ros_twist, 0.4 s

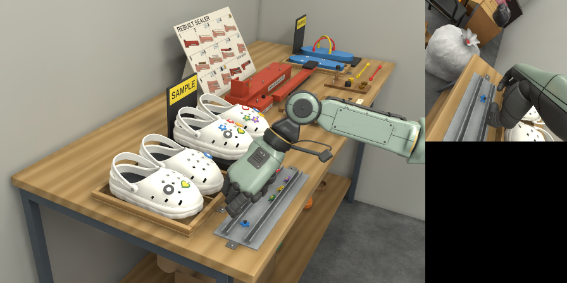R 513 243 29, 30 -13 -94, 14 99 -9, 21, tips 22 28 128, 23 84 130, 8 52 89, -13 48 80. Base. Camera 76 963 644, 52 -71 -47, -80 -60 2

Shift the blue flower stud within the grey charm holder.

twist: {linear: {x: 0.005, y: -0.007, z: -0.021}, angular: {x: 0.18, y: 0.63, z: 0.30}}
gripper: {position: 0.021}
thumb: {thumb_x: 0.000, thumb_y: 0.000, thumb_z: 0.000}
index: {index_x: 0.000, index_y: 0.000, index_z: 0.000}
middle: {middle_x: 0.000, middle_y: 0.000, middle_z: 0.000}
ring: {ring_x: 0.000, ring_y: 0.000, ring_z: 0.000}
cmd_vel: {linear: {x: 0.000, y: 0.000}, angular: {z: 0.000}}
